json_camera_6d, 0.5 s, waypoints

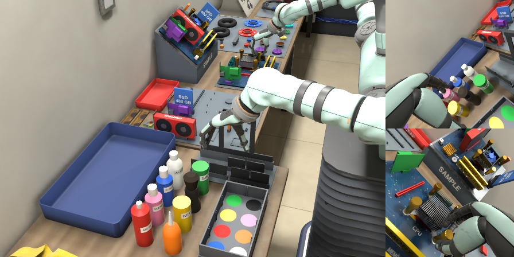R 285 -323 1764, 5 81 59, -94 -16 30, 23, tips 13 21 105, 20 56 105, 5 57 105. L 79 40 979, 9 82 57, 94 12 -33, 81, tips 13 10 103, 18 -89 104, 3 -90 105. Base. Camera 841, -4 -81 -58
{"right": {"position": [0.285, -0.323, 1.764], "rotation": [-0.342, 0.567, -0.749, -0.938, -0.164, 0.304], "gripper": 0.023, "thumb": [0.013, 0.021, 0.105], "index": [0.020, 0.056, 0.105], "middle": [0.005, 0.057, 0.105]}, "left": {"position": [0.079, 0.040, 0.979], "rotation": [0.334, -0.562, 0.757, 0.938, 0.118, -0.326], "gripper": 0.081, "thumb": [0.013, 0.010, 0.103], "index": [0.018, -0.089, 0.104], "middle": [0.003, -0.090, 0.105]}, "base": [0.000, 0.000, 0.000]}

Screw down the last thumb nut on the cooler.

{"right": {"position": [0.286, -0.325, 1.765], "rotation": [0.553, 0.471, -0.688, -0.832, 0.350, -0.430], "gripper": 0.011, "thumb": [0.013, 0.027, 0.104], "index": [0.020, 0.051, 0.105], "middle": [0.006, 0.050, 0.105]}, "left": {"position": [0.079, 0.040, 0.979], "rotation": [0.334, -0.562, 0.757, 0.938, 0.118, -0.326], "gripper": 0.081, "thumb": [0.013, 0.010, 0.103], "index": [0.018, -0.089, 0.104], "middle": [0.003, -0.090, 0.105]}, "base": [0.000, 0.000, 0.000]}
